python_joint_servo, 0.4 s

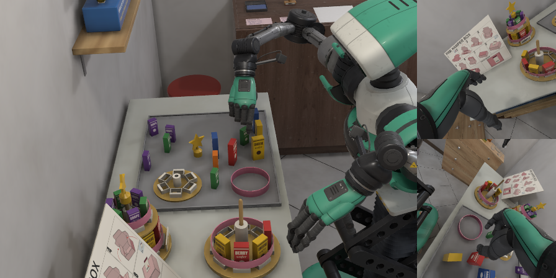R joints 118 80 -92 130 117 -65 -26, 384 -165 170, 1 1 -100, 26 96 1, 26, tips 15 19 124, 16 74 125, 6 44 74, -10 40 66, -21 39 60. L joints 102 112 -54 132 101 -83 24, 351 382 261, 0 0 -100, -100 0 0, 96, tips 15 12 123, 21 -106 124, 4 -106 125, -13 -107 122, -28 -104 102. Torso joints 191. Base. Camera 632 1090 1009, -8 -82 -57, -99 14 -6
right.servo_j([2.054, 1.397, -1.605, 2.267, 2.045, -1.127, -0.461])
right.gripper.move(0.026)
right.move_thumb(0.015, 0.019, 0.124)
right.move_index(0.016, 0.074, 0.125)
right.move_middle(0.006, 0.044, 0.074)
right.move_ring(-0.010, 0.040, 0.066)
right.move_little(-0.021, 0.039, 0.060)
left.servo_j([1.772, 1.958, -0.947, 2.309, 1.755, -1.441, 0.410])
left.gripper.move(0.096)
left.move_thumb(0.015, 0.012, 0.123)
left.move_index(0.021, -0.106, 0.124)
left.move_middle(0.004, -0.106, 0.125)
left.move_ring(-0.013, -0.107, 0.122)
left.move_little(-0.028, -0.104, 0.102)
torso.move(0.191)
base.move(0.000, 0.000, 0.000)

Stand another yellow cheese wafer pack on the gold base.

right.servo_j([1.960, 1.694, -1.599, 2.235, 2.186, -1.346, -0.986])
right.gripper.move(0.025)
right.move_index(0.015, 0.074, 0.125)
right.move_middle(0.006, 0.044, 0.075)
right.move_ring(-0.010, 0.040, 0.067)
left.servo_j([1.770, 1.957, -0.949, 2.310, 1.752, -1.439, 0.411])
